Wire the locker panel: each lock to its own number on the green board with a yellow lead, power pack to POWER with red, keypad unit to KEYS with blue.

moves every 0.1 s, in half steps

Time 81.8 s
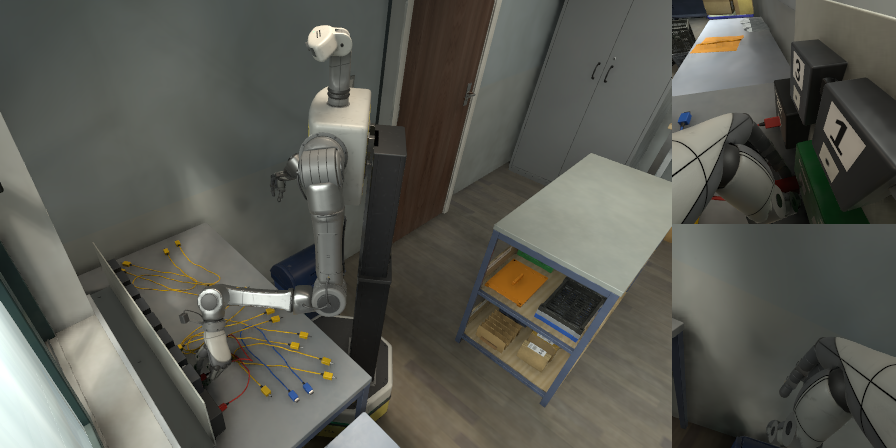C537 R446754630486598490444500583017t515527634i517574635m507547580r489543571e535698671 L417773419453585477429479568010t515469634i517435635m507451567r489453560e507728462

L529506529i499493500m500500502r500502505
L522502520500502500500t500501500i500496500m500501507r500501506
Lt500498500i500499500m500501505r500501506
L502500501m500501508r500501505
Lr500502504
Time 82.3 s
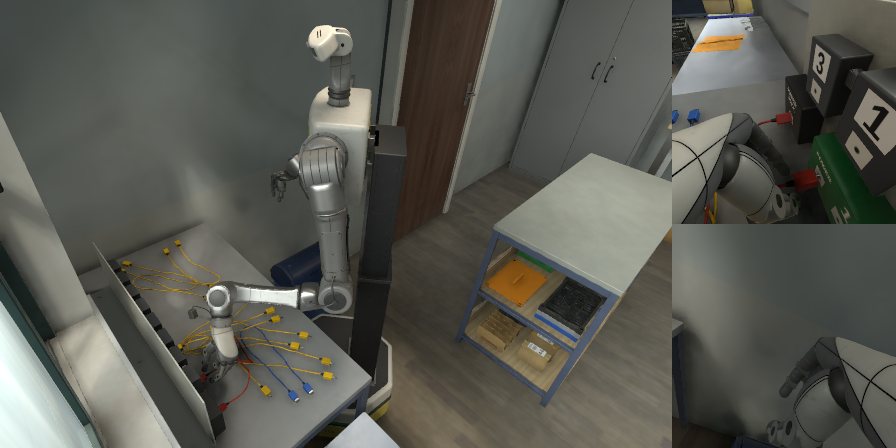C537 R446754630486598490444500583017t515527634i517574635m507547580r489543571e535698671 L420773423453585478430479569012t515470634i517430635m507454576r489456569e511728465

Lt500499500m500500505
hold
Lt500498500i500502500r500500501
Lt501495500i500505500
hold
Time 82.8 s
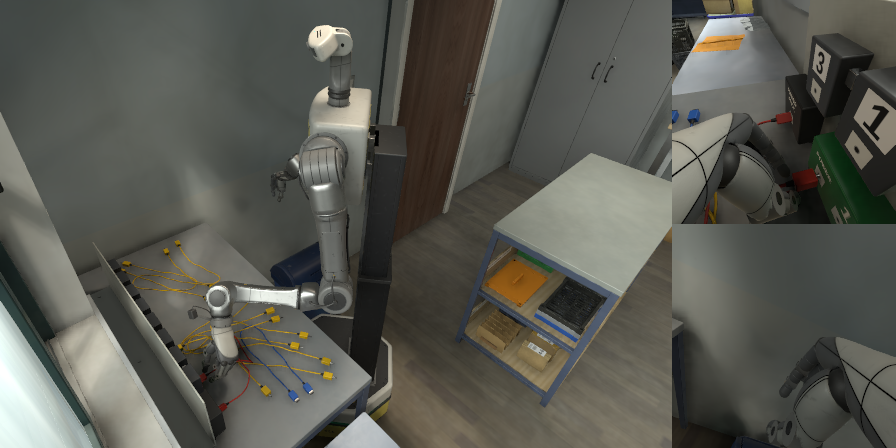C537 R446754630486598490444500583017t515527634i517574635m507547580r489543571e535698671 L420773423453585478430479569007t516466634i517433636m507453580r489457571e511728465

Lt501496500i501505500
Lt501496500i501505500
Lt500498499i500503499
Lt501489496i501511496m500500498r500500498
L498500495t502481493i503518492m500500496r500500497
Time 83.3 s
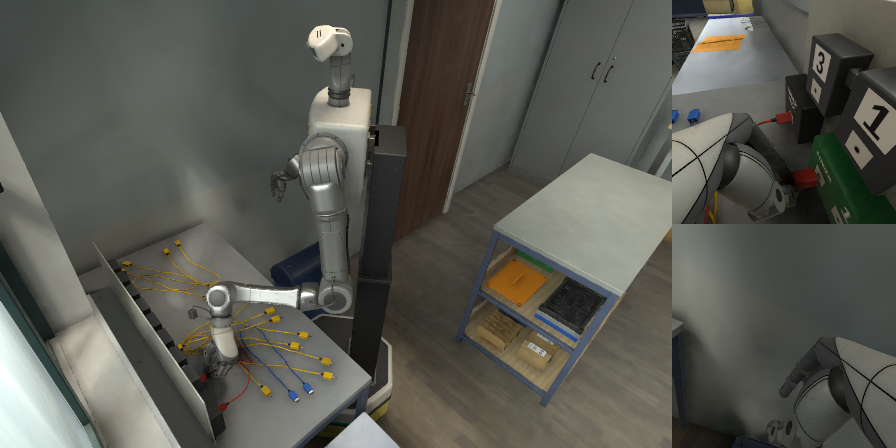C537 R446754630486598490444500583017t515527634i517574635m507547580r489543571e535698671 L420773423453585478430479569000t517460633i518440634m507453579r489457570e511728465

L493500491t501486495i502513495r500500497
L488500487t501486495i502513495m500500497r500500497
L483502483t501482493i503516493m500500497r500500497
L477504476t502478491i504520491m500500497r500500497
L474504473t503475489i505523488m500500497r500500497
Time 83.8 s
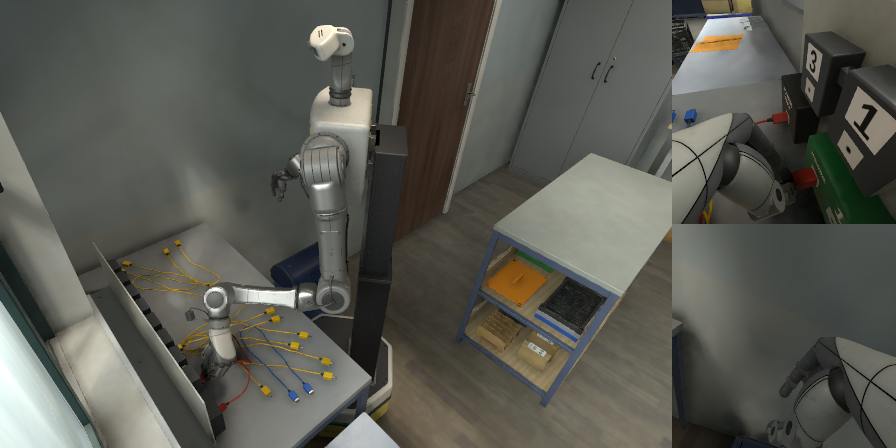C537 R447754630485598490444500583017t515527634i517574635m507547580r489543571e535698671 L419774422453586478430479569000t517459633i518442633m507453573r489457565e509728464

Lt503471487i505526486m500500497r500499497
L484498481t504469485i506528484m500500497r500499497
L492496488t504469485i506528485m500500497
L499496493t504470485m500499497r500499498
L501494496t503471486i505527486
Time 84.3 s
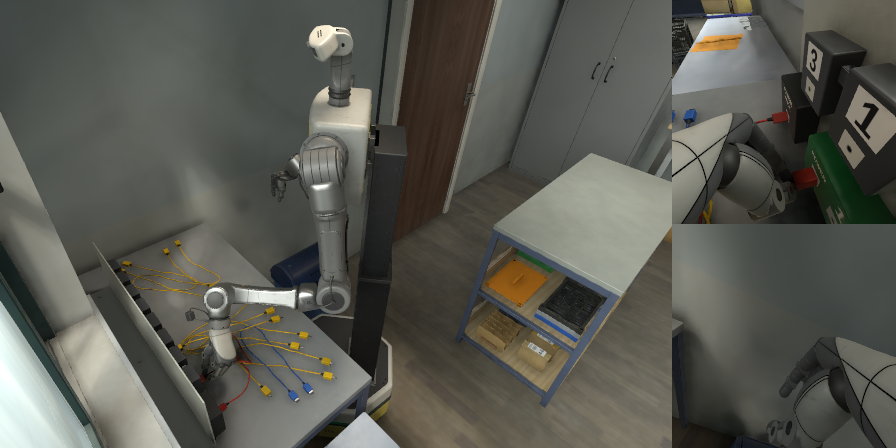C537 R446754630486598490444500583017t515527634i517574635m507547580r489543571e534698671 L419774422453585478430479569000t517459633i518443634m507452569r489455561e510728464

L503494499t503472488i505525487m500499499r500499499
L503496499t502475490i504522489r500498499
Lt502478491i504520490
Lt502481493i503518493
Lt501484494i502514494m500500499
R501498496500498500500 Lt501487496i501511496
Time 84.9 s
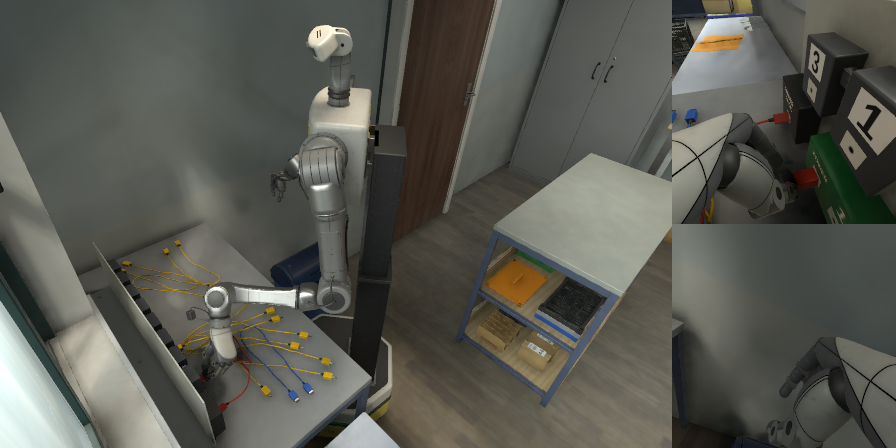C537 R446754630486598490444500583017t515527634i517574635m507547580r489543571e535698671 L419774422453585478430479569000t517459633i518442634m507452568r489453560e510728465

R500500489499490502500 L503498499t500495498i500503498m500500502r500502503
R499500482499480504500 L506498502t498507500i499491500m500501505r500503507e507498494
R498502478497472503500 Lt498513501i499485501m499501511r500504508
R496502473496466505500 L508490501t497514501i498485501r500502507
R495502470496464505500 L514470508499500497500t499508501i499492501r500500505
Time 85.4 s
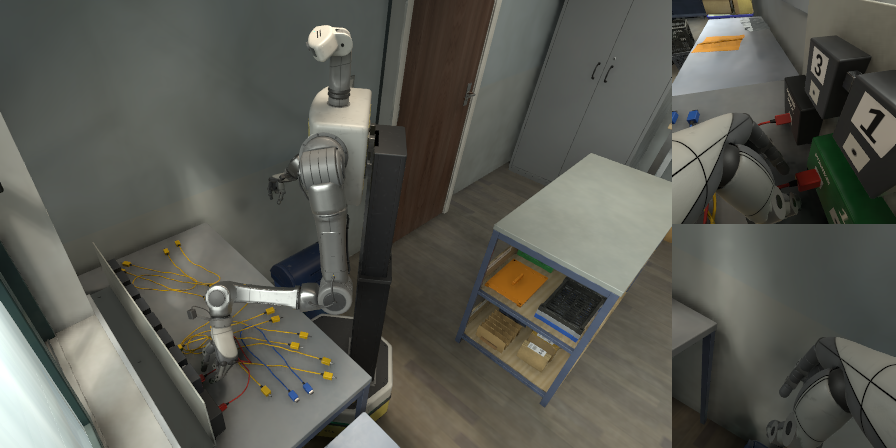C537 R445755624486598485427500568017t515527634i517574635m507547580r489543571e534694674 L420772422453585477430480569016t515472634i517427635m506453578r489457570e511728464

R495502470494462504500e486468529 L520456514497506497500m500500502
R494502472494462504500e483466532 L520462519498518495500m500500502
R494502472494464504500e483468527 L516474519499530493500
R495502470492464503500 L514484519501536492500
R493500469492462503500 L512492518501538492500
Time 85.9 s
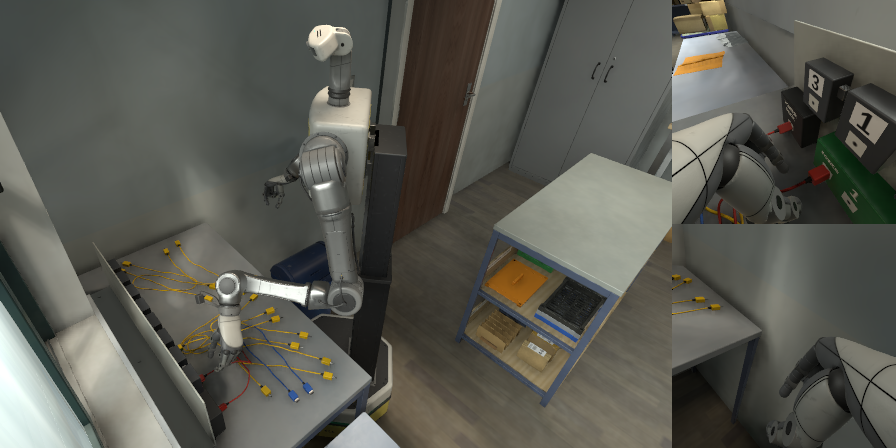C537 R443756616490597476409500541017t515527634i517574635m507547580r489543571e530687681 L425765428454588487446484583018t515473635i516425636m507453580r489457572e519725461

R493502469493462501500 L510494517500538494500e541482462
R493502469493464501500 L510492517500538494500e538480459
R493502469493464501500 L510494517500538494500e535478460
R491502468493462501500 L510494519500538494500e533476461
R492502471493464501500 L510492517500538494500e531474461
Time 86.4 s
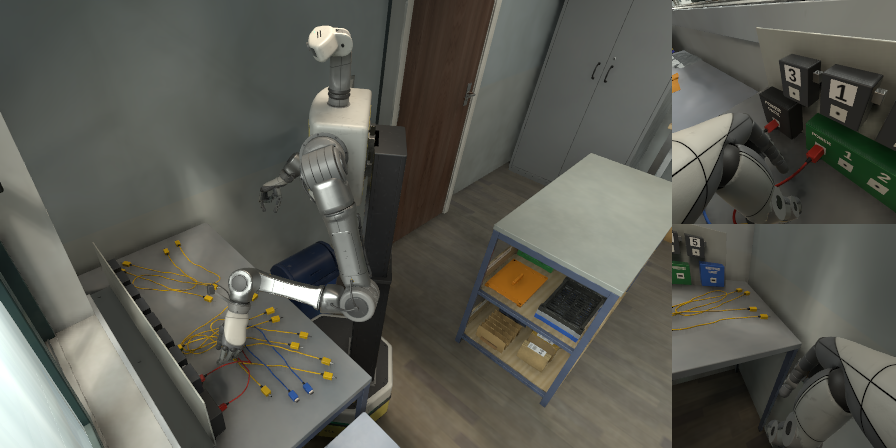C537 R441757608498595469400500508017t515527634i517574635m507547580r489543571e522682686 L427763434458591501476487596018t515473635i516425636m507453580r489457572e528720451

R493502474494466500500 L510492519499536493500e526472461
R494500476496472500500 L510492517498536495500
R496500483496480500500 L508494518498538495500
R499500491 L510494519498538495500
L510492519498538495500
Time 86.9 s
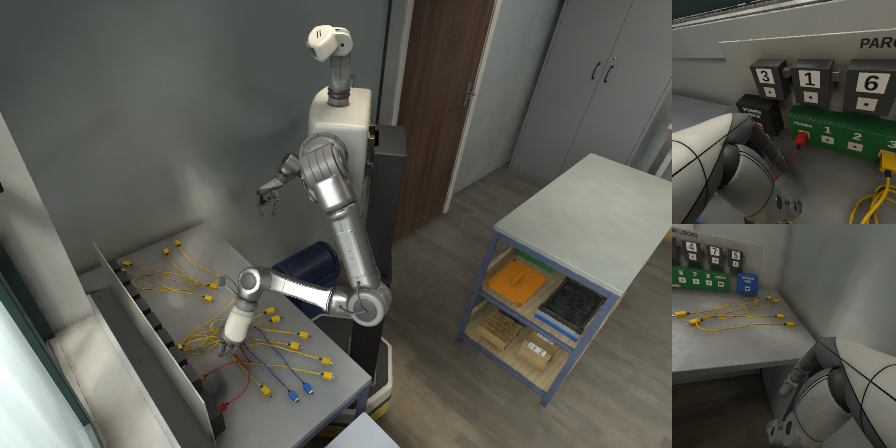C537 R440757604503594466400500490017t515527634i517574635m507547580r489543571e515679688 L429762439466593512509491599018t515473635i516425636m507453580r489457572e535713441

L510492519496536494500e512468453
L510492519496536494500
L510492519496538494500
L510494519495538496500
L509492521495538496500
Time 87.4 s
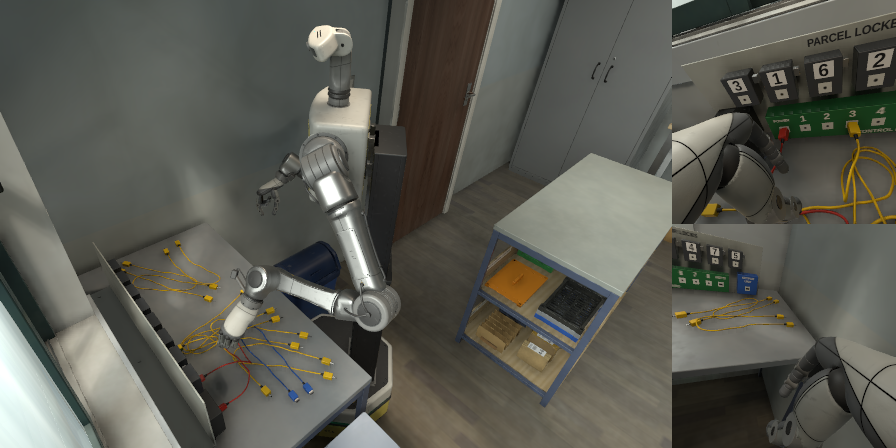C537 R440757604503594466400500490017t515527634i517574635m507547580r489543571e515679688 L432760444475595517538494592018t515473635i516425636m507453580r489457572e537705430

L509492521495536496500e501464455
L509492521495536496500e496462455
L507492520494538498500e496462457
L509492521494538498500e496464462
L509494521494538498500e493464463
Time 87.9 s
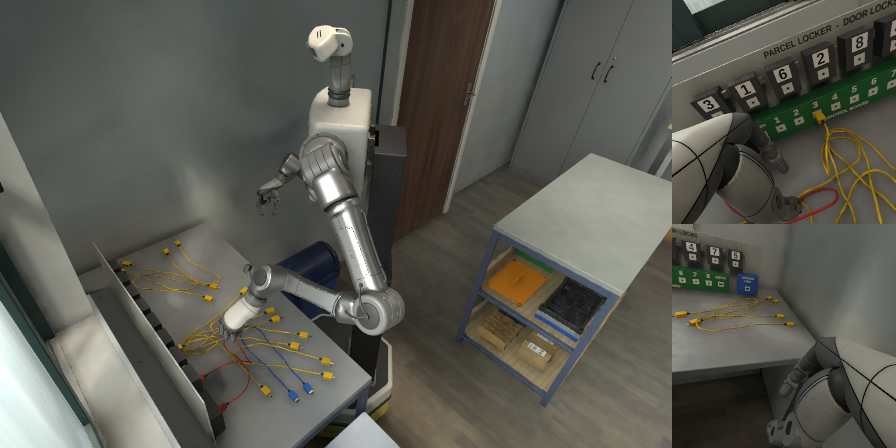C537 R440757604503594466400500490017t515527634i517574635m507547580r489543571e515679688 L434759451485597518569497572018t515473635i516425636m507453580r489457572e537696420

L508492523494538498500e491464464
L508492523494536500500e488466465
L511492522494536500500
L509494521494534500500
L507494516496528499500
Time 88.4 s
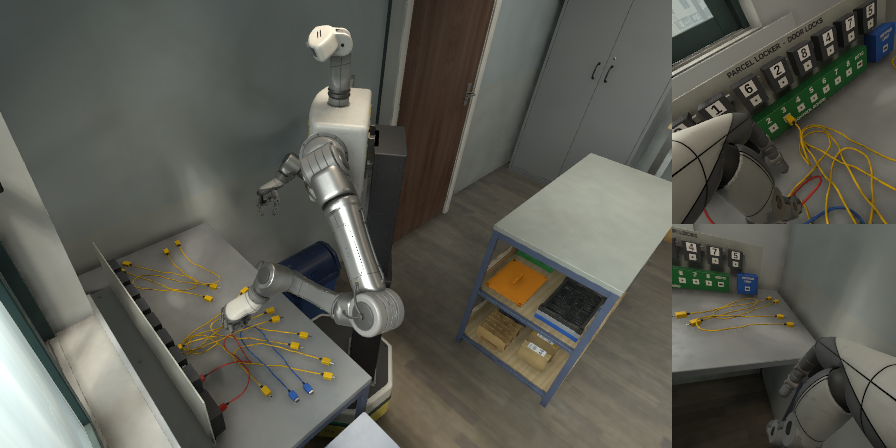C537 R440757604503594466400500490017t515527634i517574635m507547580r489543571e515679688 L436757456492598516588500547018t515473635i516425636m507453580r489457572e534687411

L506496511498520499500
L504498506
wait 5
L500498500
hold
hold
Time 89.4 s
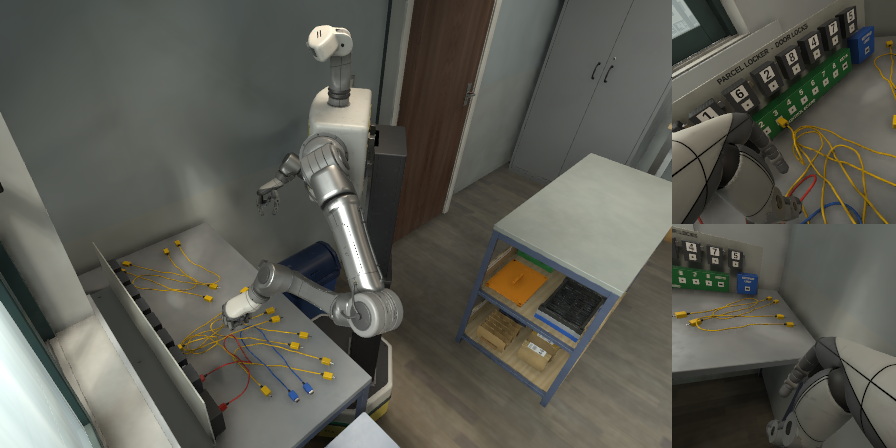C537 R440757604503594466400500490017t515527634i517574635m507547580r489543571e515679688 L437757458493598516591500541018t515473635i516425636m507453580r489457572e532685409

hold
B500501503
B499503512
B497505524
B496507535
B495510545
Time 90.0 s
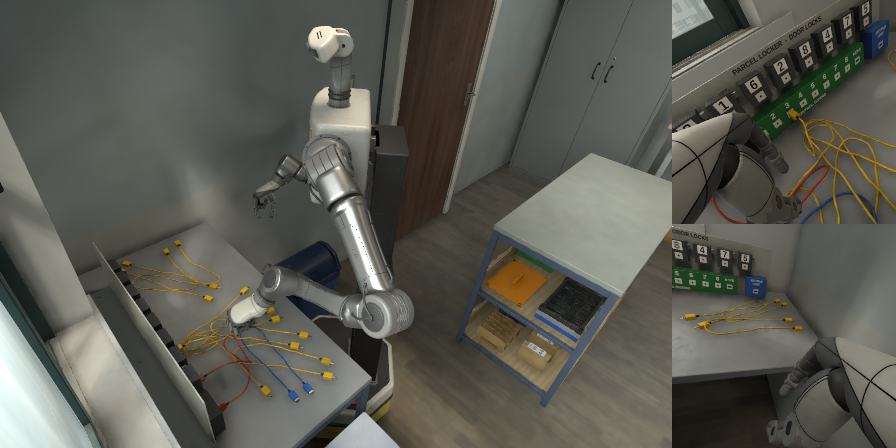C537 R438758599505594466401500486017t515527634i517574635m507547580r489543571e506679685 L441757453492599515589500546018t515473635i516425636m507453580r489457572e541685408

B494512554
B493513562
B492515569
B491516575
B491517580
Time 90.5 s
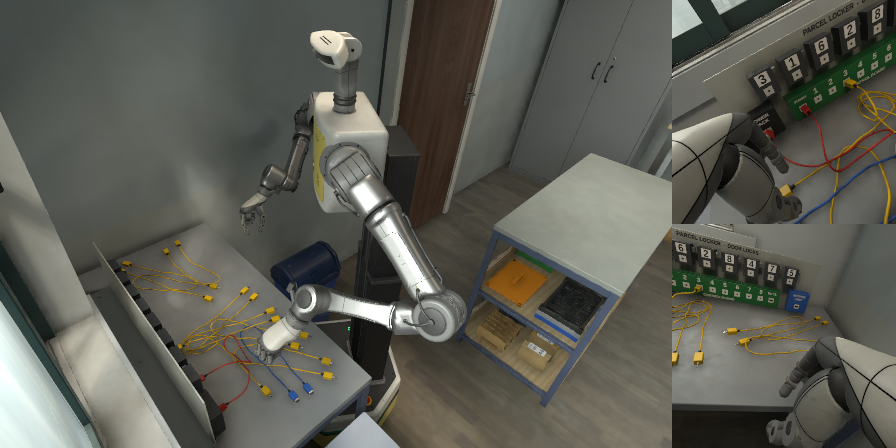C537 R430757569513594468408500462017t515527634i517574635m507547580r489543571e477679671 L469757428489598513575500566018t515473635i516425636m507453580r489457572e575685409

B490517582
B490517582
B490517580
B491517578
B492516574
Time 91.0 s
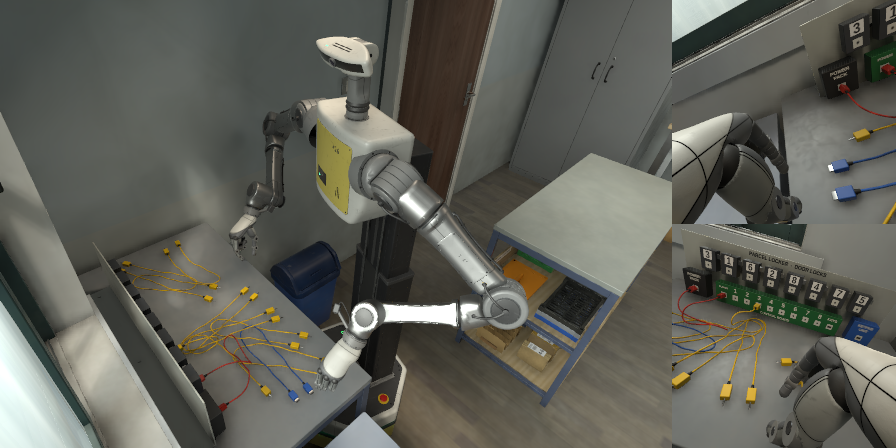C537 R431757532522594473423500437017t515527634i517574635m507547580r489543571e446679644 L510757409485598509553500585018t515473635i516425636m507453580r489457572e616685422

B493514568
B493513560
B494511551
B495509542
B496507532
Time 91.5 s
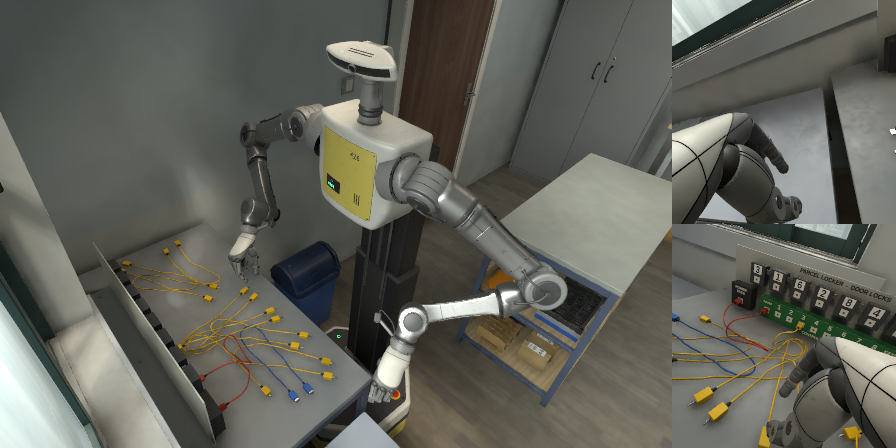C537 R438757507527594479437500422017t515527634i517574635m507547580r489543571e430679619 L541757403483598506534500594018t515473635i516425636m507453580r489457572e642685437

B498504521
B499502510
hold
hold
hold
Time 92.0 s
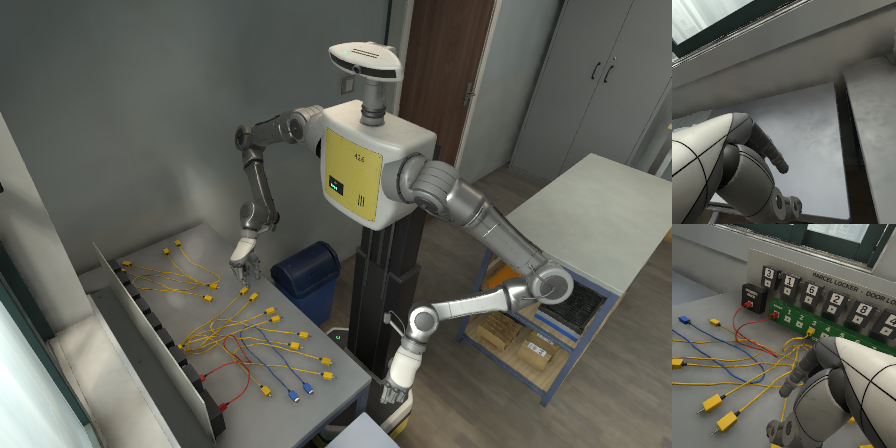C537 R440757503528594480441500420017t515527634i517574635m507547580r489543571e427679615 L546757402483598505530500595018t515473635i516425636m507453580r489457572e646685441

hold
hold
R507500494498490499500
R510504485499480497500
R513506477498470495500
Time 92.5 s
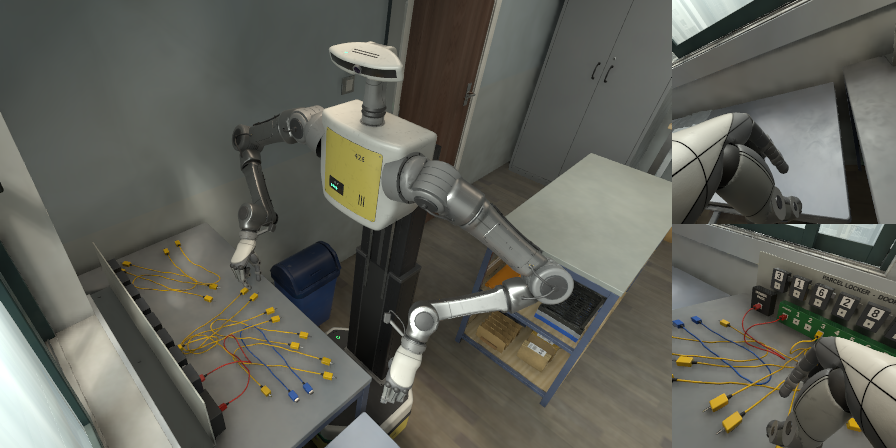C537 R441758502530594481446500416017t515527634i517574635m507547580r489543571e425679613 L546757402483598505530500595018t515473635i516425636m507453580r489457572e646685441

R515506474498464495500
R517506473498462495500
R520506471499460493500
R520506471499460493500
R518506471499460493500
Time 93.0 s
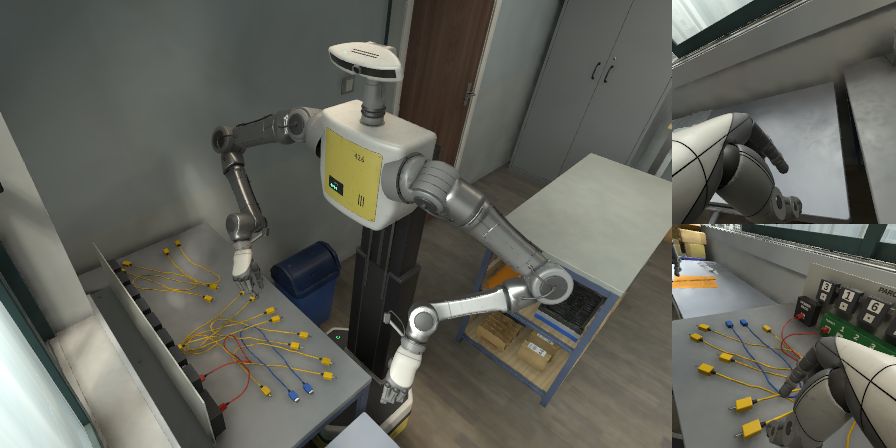C537 R447760494540591492481500402017t515527634i517574635m507547580r489543571e411674598 L546757402484598505530500595018t515473635i516425636m507453580r489457572e646685441

R518506471499460493500
R521506470500460494500
R521506470500460494500
R521506470500460494500
R521506470500460494500
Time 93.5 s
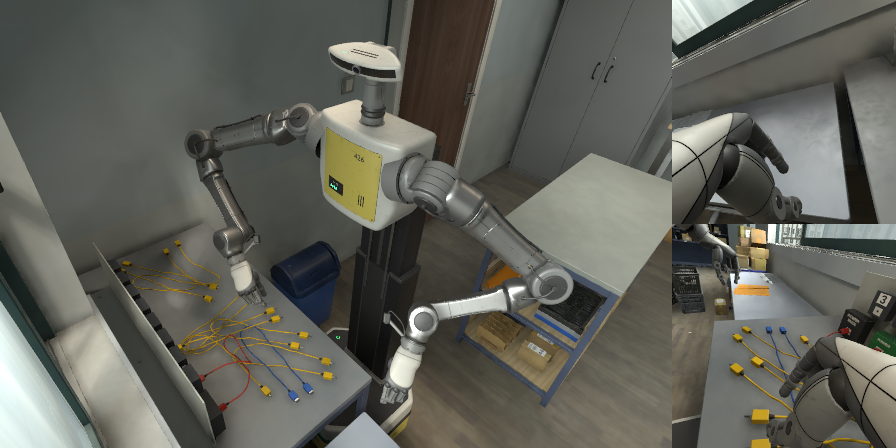C537 R452762486545589507517499401017t515527634i517574635m507547580r489543571e396665571 L546757402484598505530500595018t515473635i516425636m507453580r489457572e646685441

R521508470503460493500
R520516471505462493500
R517528474504466495500
R510542485501478498500
R505546493500490500500
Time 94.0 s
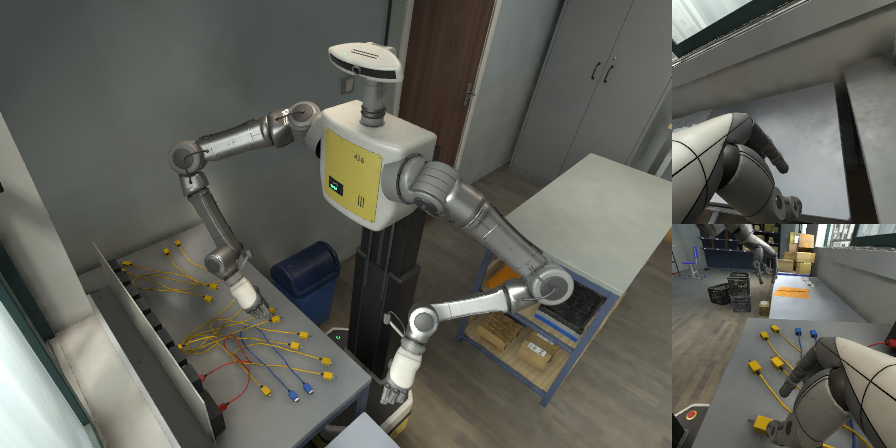C537 R456769480545587521542500409017t515527634i517574635m507547580r489543571e392659540 L546757402483598506530500595018t515473635i516425636m507453580r489457572e646685441

R504532501
hold
hold
R499498502
hold
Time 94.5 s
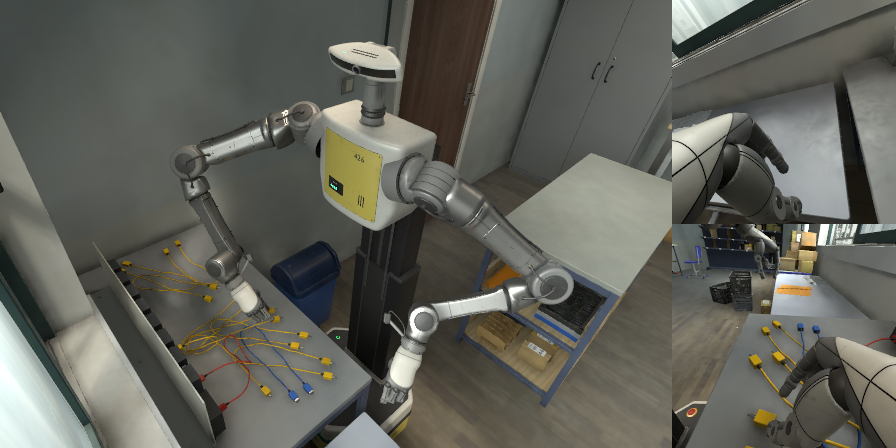C537 R456773481545587521543500410017t515527634i517574635m507547580r489543571e394663538 L546757402483598505530500595018t515473635i516425636m507453580r489457572e646685441

hold
R514520508500498500500i500501500
R528540516t501509498i501492498m500500499r500500499
R528546516500498500500t500501500i500499500m500500501r500501500
R517538511t500503500i500497500m500500501
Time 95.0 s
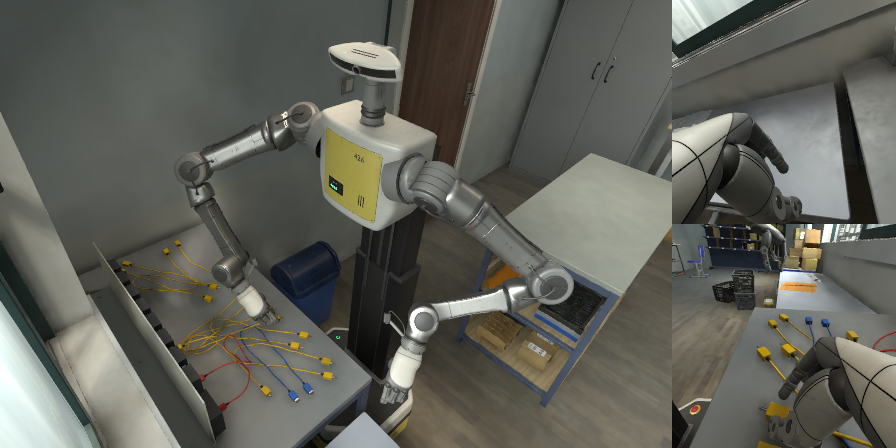C537 R461780483545587522544500410012t515531633i517571635m507547580r489544571e396669538 L546757402483598505530500595018t515473635i516425636m507453580r489457572e646685441

R509522506t501515496i502486496m500500498r500500498
Rt499500500i499500500m500501500r500499500
Rt499494502i499506502m500500501
Rt498492502i498507502
Rt498492502i499503501
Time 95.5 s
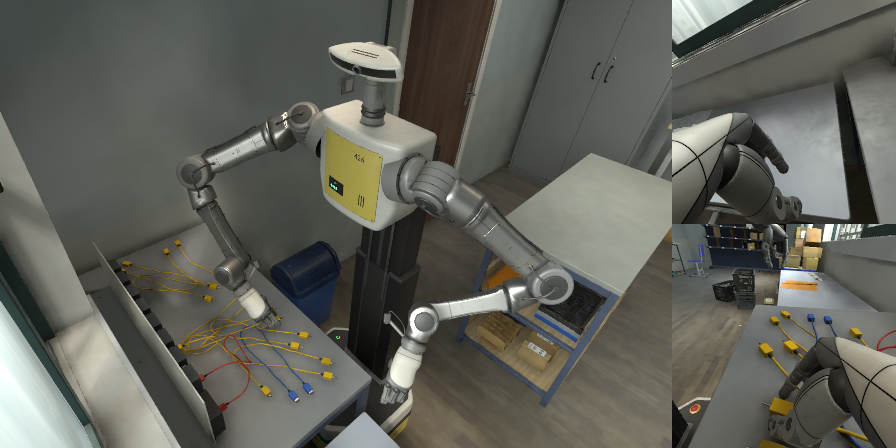C537 R461782483545587522544500410012t516532634i516573636m507547581r489543571e397672538 L546757402483598505530500595018t515473635i516425636m507453580r489457572e646685441

Rt500498501i500498500
Rt500503501i500494500
Rt501504500
Rt501505500i501494500
Rt501506500i501493500
Ri501493500
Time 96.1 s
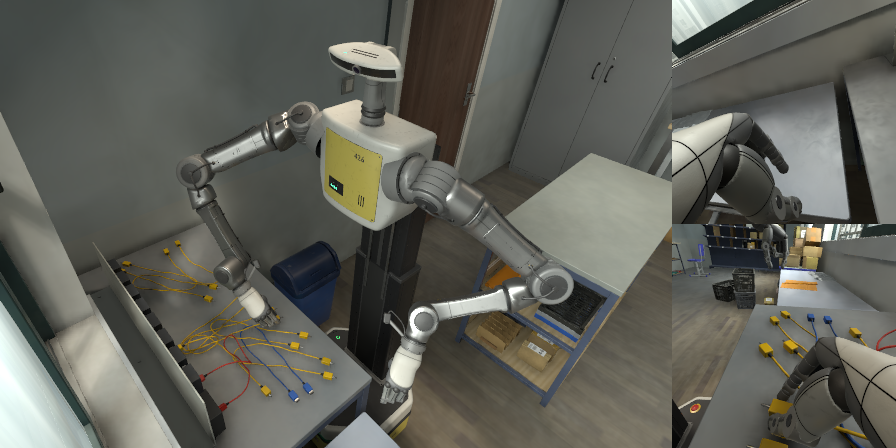C537 R461782483545587522544500410006t516534635i517566636m507547581r489543571e397671538 L546757402483598505530500595018t515473635i516425636m507453580r489457572e646685441

Rt501508497i501492497m500500499
Rt502521492i503480491m500500497r500501498
Rt504533486i506471485m500500496r500500497
Rt504535485i506470485r500500497
Rt504535485i506470485m500500497r500500497
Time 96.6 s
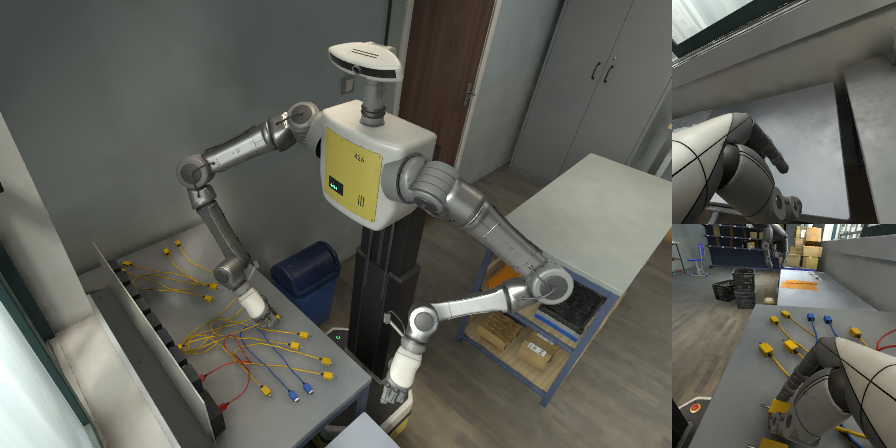C537 R461782483545587522544500410004t516535634i517563635m507547577r489543569e397671538 L546757402483598505530500595018t515473635i516425636m507453580r489457572e646685441

Rt504534485m500500497r500500497
Rt504534485m500500497r500500497
Rt504534485m500500497r500501497
R501498503t504534485m500500497r500501497
R501484503t504534485m500500497r500501497
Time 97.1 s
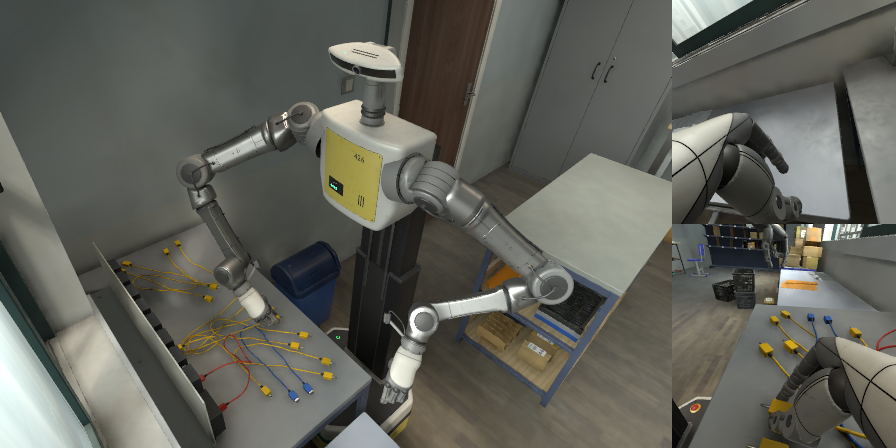C537 R461782483545587522544500410003t516535634i517563635m507547572r489544563e397671538 L546757402483598505530500595018t515473635i516425636m507453580r489457572e646685441

R502464501t503531487i505472487m500500497
R497440501500504500500t502523492i503480492m500500497r500501498
R493430501500508500500t502517495i502486495m500500497
R486446499500520500500t502518494i503484494m500501498r500502499
R476470495501530498500t502517495i503485495
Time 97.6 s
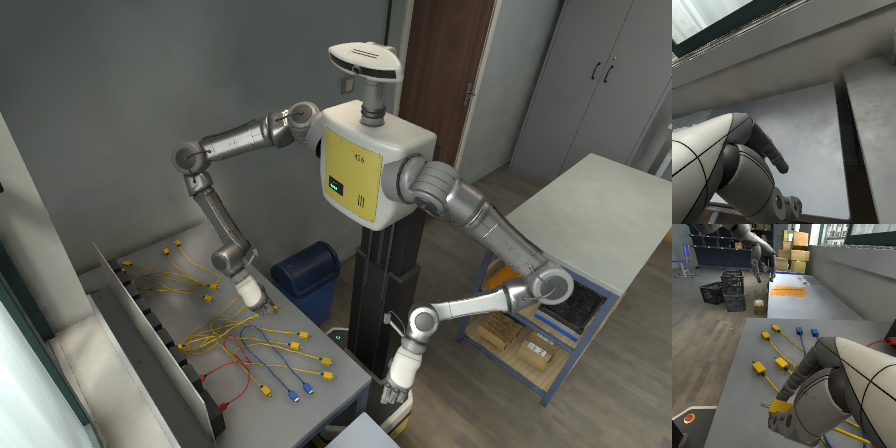C537 R459768482546587518535501406004t516535634i517564636m507548568r489546560e393663545 L546757402483598506530500595018t515473635i516425636m507453580r489457572e646685441

R469488496499538497500t502519494i503484494
R467494496498540499500t502518494
R468498498499540502500t502522492i502480492
R469498496499538502500t503525491i503477490
R469498496500538500500t503528489i505474488
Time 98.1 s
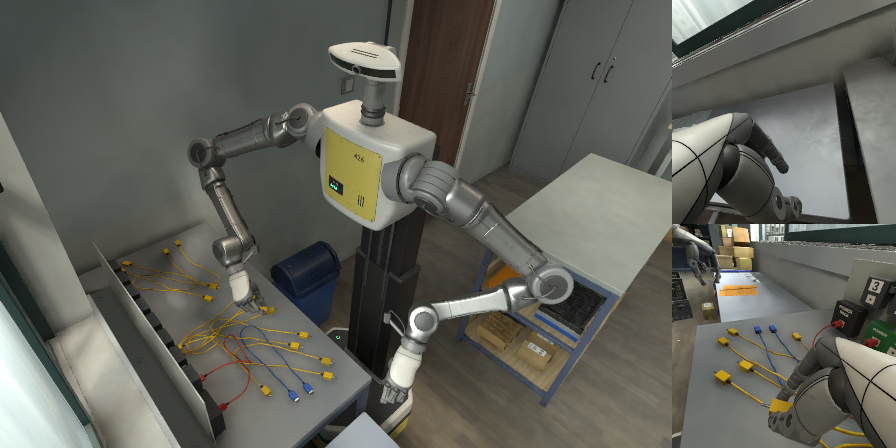C537 R451767480550587501501501400004t516536634i517564635m507548568r489547560e398672569 L546757402483598505530500595018t515473635i516425636m507453580r489457572e646685441

R472498495498540499500t504531487i506471486
R470498494497540501500t504534485i506468484e552554575
R469498496499540502500t504534485
R472498495499540502500t504534485
R473498493498540499500t504533485
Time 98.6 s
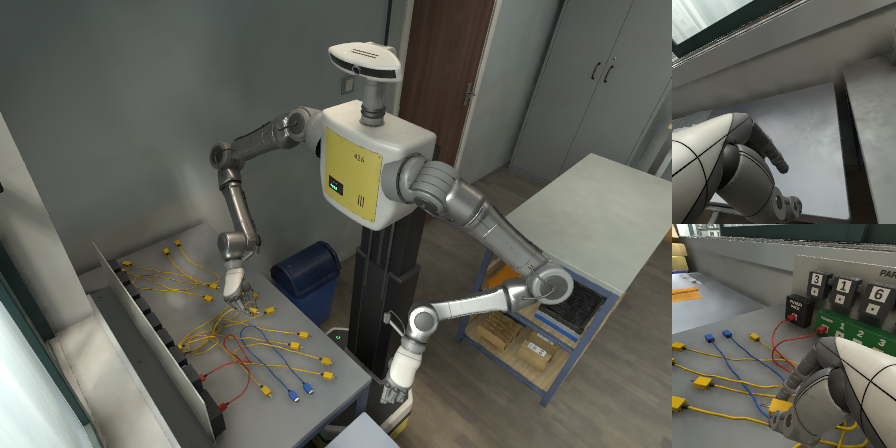C537 R443766478547587484466501406004t516536634i518563635m507548568r489547560e410684586 L546757402483598505530500595018t515473635i516425636m507453580r489457572e646685441

R473498493497540501500t504533485
R472498495499540502500t504533485
R474498496499540502500t504533485
R474498494499540502500t504533485
R473498493500540500500t504533485
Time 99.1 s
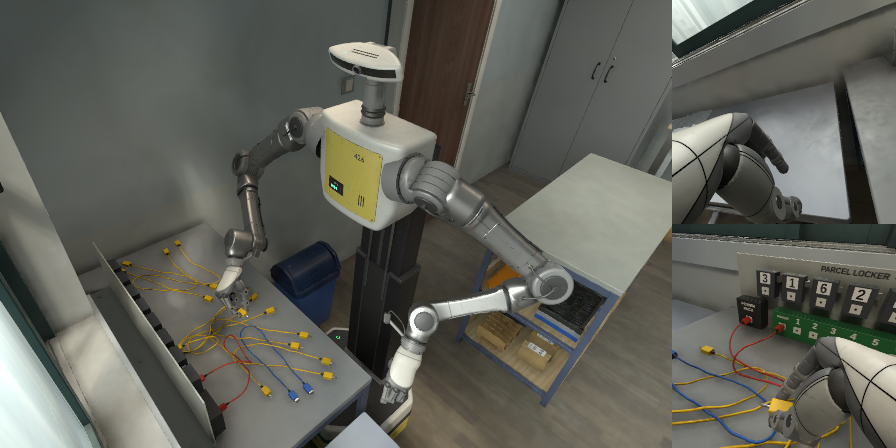C537 R434766475539587468436500423003t516536634i518564635m507548568r489547560e426697595 L546757402483598505530500595018t515473635i516425636m507453580r489457572e646685441

R473498493500540500500t504533485
R473498493499540502500t504533485e560548500
R475498492499540502500t504533485e561546494
R475498492499540502500t504533485e559546487
R475498492499540502500t504533485
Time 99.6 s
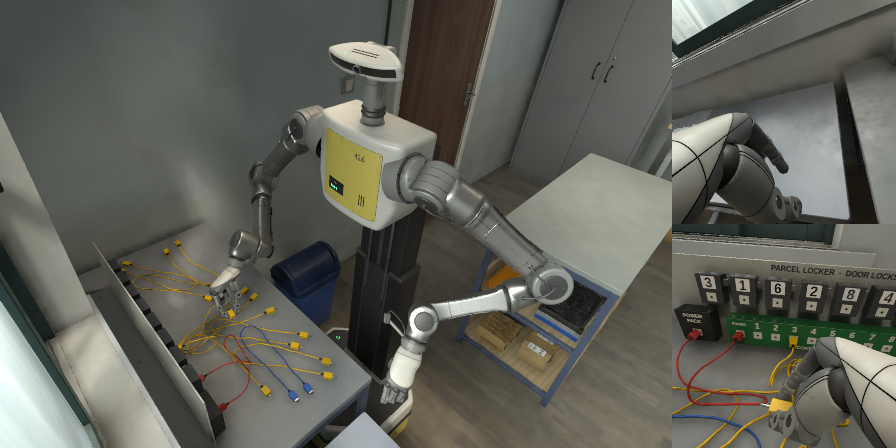C537 R426765473525587457413500451003t516536634i518564635m507548568r489547560e441708595 L546757402483598505530500595018t515473635i516425636m507453580r489457572e646685441

R476498490499540502500t504533485
R476496490500540500500t504533485
R474496490500540500500t504533485
R473498491499540502500t505533485e547536458
R476498490501540503500t505533485
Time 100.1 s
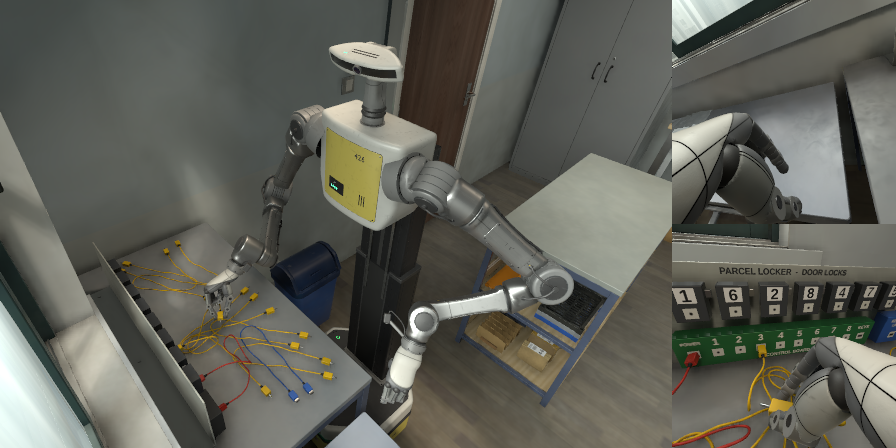C537 R418764471508586450401500484003t516536634i518564635m507548568r489547560e454719587 L546757402483598505530500595018t515473635i516425636m507453580r489457572e646685441

R476496490502540501500t505533485
R474496490500540500500t505533485
R475496488499538502500t505533485
R475498488499538502500t505533485e529524438
R475498488500540500500t505533485e523520436
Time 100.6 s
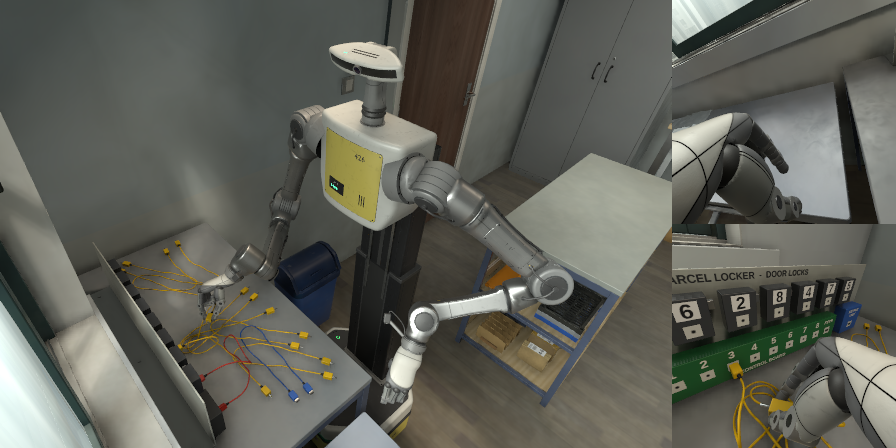C537 R411764468493586450401500515003t516536634i518564635m507548568r489547560e464726574 L546757402483598505530500595018t515473635i516425636m507453580r489457572e646685441

R474496490502540501500t505533485e520516433
R474496490502540501500t505533485
R474496490500540500500t505533485
R474496490500538500500t505533485e496504434
R472496489502538501500t505533485e467494444
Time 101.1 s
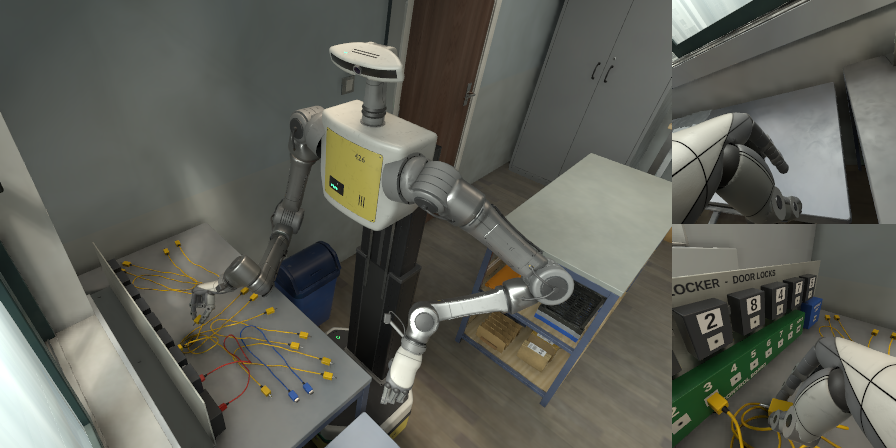C537 R402763465474587457415501552003t516536634i518564635m507548568r489547560e467729557 L547757402483598506530500595018t515473635i516425636m507453580r489457572e646685441

R472496489502538501500t505533485e453490445
R470498490500540500500t505533485e469490438
R468504487500538500500t505533485
R463528479500528500500
R460550471500516500500
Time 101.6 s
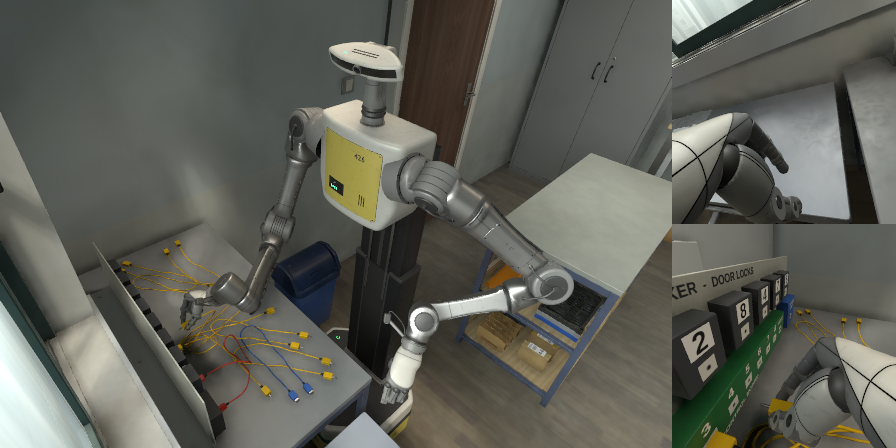C537 R394765461463587466433500575003t516536634i518564635m507548568r489547560e461726540 L546757402483598505530500595018t515473635i516425636m507453580r489457572e646685441

R462546470t505530487i504471486
R469526475t505533485i505468484
R482510486t506533485
R494502498500500500500t506533485
Rt505530487i504471486
